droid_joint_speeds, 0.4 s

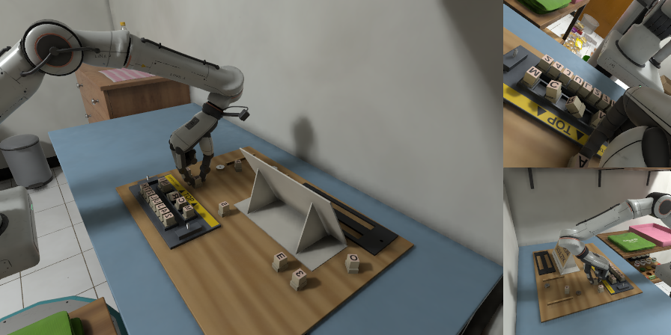R joints 6 48 65 -50 131 129, 604 -84 38, 0 0 -100, -100 6 0, 7, tips 22 45 177, 22 82 178, 9 64 90, -15 61 80, -32 59 73. Torso joints 424. Base. Camera 295 -806 511, 51 71 -49, 81 -58 0

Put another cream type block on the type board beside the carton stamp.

[0.00, 0.00, 0.00, 0.00, 0.00, 0.00, 0.92, -0.002, -0.027, 0.006, -0.003, 0.021, 0.005, 0.000, 0.000, 0.000, 0.000, 0.000, 0.000, 0.000, 0.000, 0.000, 0.000, 0.000, 0.000, 0.000]
